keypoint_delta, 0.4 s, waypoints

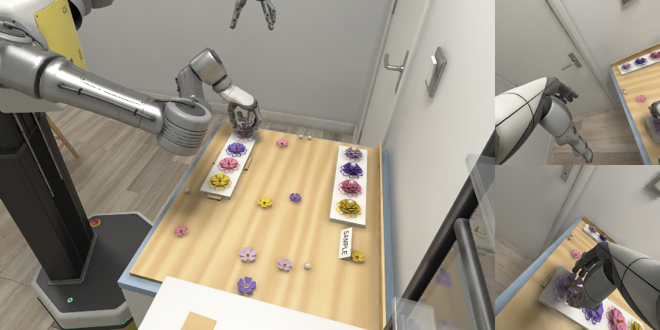R -2 629 966, 1 100 0, 97 -1 -25, 42, tips 14 21 134, 26 79 136, 6 79 136, -11 43 69. L 19 366 1148, 0 100 0, -100 0 -9, 104, tips 9 10 133, 25 -112 135, 6 -113 135, -11 -113 131. Base. Camera 702, 1 64 77, 100 -1 0

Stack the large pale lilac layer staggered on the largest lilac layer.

R498507500505500499496500501t500501501i500500500m500500499r500500500 L500500500500500500500500500 B500500500
